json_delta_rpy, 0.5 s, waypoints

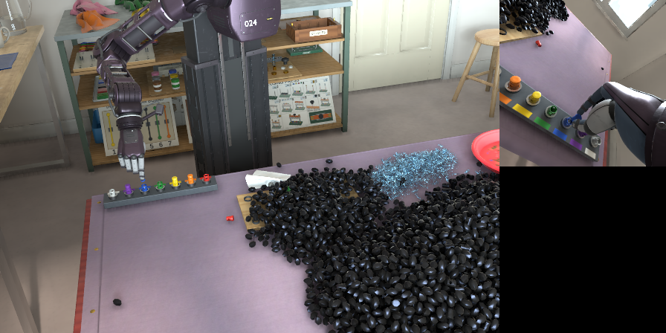R 244 -448 73, -1 0 -100, 92 -39 -1, 3, tips 12 28 105, 13 50 106, 5 37 60, -8 34 53, -18 33 48. Base. Camera 1402 -781 733, -76 42 -49, 52 85 -7

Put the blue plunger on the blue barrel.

{"arm": {"position": {"x": -0.4, "y": -0.2, "z": -4.7}, "rotation": {"roll": -0.1, "pitch": 0.0, "yaw": 0.0}, "grip": 0.00, "thumb": {"thumb_x": 0.6, "thumb_y": 4.1, "thumb_z": -1.0}, "index": {"index_x": 0.4, "index_y": -4.6, "index_z": -1.8}, "middle": {"middle_x": 0.0, "middle_y": 0.0, "middle_z": -0.1}, "ring": {"ring_x": 0.0, "ring_y": 0.1, "ring_z": -0.1}, "little": {"little_x": 0.2, "little_y": 0.0, "little_z": -0.1}}, "base": {"forward": 0.2, "left": 0.0, "turn_left": 0.0}}
